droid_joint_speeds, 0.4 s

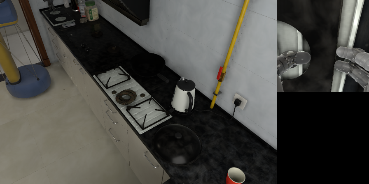R joints 101 -13 -111 91 -65 9 98, 592 329 13, 1 2 -100, -12 99 2, 48, tips 0 -36 158, 15 35 161, -15 35 161. Torso joints 662. Base. Camera 292 -2694 1114, 34 65 -68, 89 -47 -1

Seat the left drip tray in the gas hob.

[0.00, 0.00, 0.00, 0.00, 0.00, 0.00, 0.00, 0.73, 0.000, 0.013, -0.004, 0.000, -0.007, -0.002, 0.000, -0.007, -0.002, 0.000, 0.000, 0.000, 0.000]
